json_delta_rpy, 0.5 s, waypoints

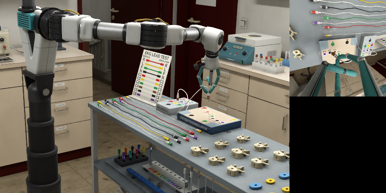R 653 -424 191, 25 27 -93, 57 74 37, 33, tips 0 53 154, 7 3 198, -7 3 198. Base. Camera -838 -1829 763, 60 75 -28, 79 -62 2

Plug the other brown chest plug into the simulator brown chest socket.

{"arm": {"position": {"x": 53.2, "y": 15.1, "z": -7.5}, "rotation": {"roll": 24.1, "pitch": -16.0, "yaw": -18.1}, "grip": 0.10, "index": {"index_x": -9.8, "index_y": -0.2, "index_z": -3.2}, "middle": {"middle_x": 9.8, "middle_y": -0.3, "middle_z": -3.3}}, "base": {"forward": 0.0, "left": 0.1, "turn_left": 0.0}}
